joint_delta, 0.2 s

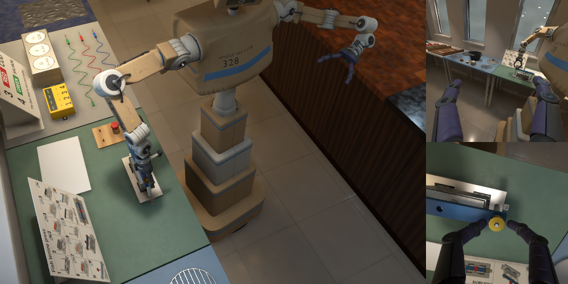R joints -17 99 -32 108 -41 -4 104, 183 -549 144, 0 0 -100, 100 0 0, 36, tips 0 -27 146, 0 26 146. L joints 15 63 8 96 -78 51 136, 348 301 449, 17 -97 -14, -96 -20 19, 126, tips 0 75 146, 0 -74 147. Torso joints 725. Base. Camera 1051 -881 1528, -49 38 -78, 59 81 3

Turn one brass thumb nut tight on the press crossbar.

R474507516500511502189500t500501500i500499500 B500500500
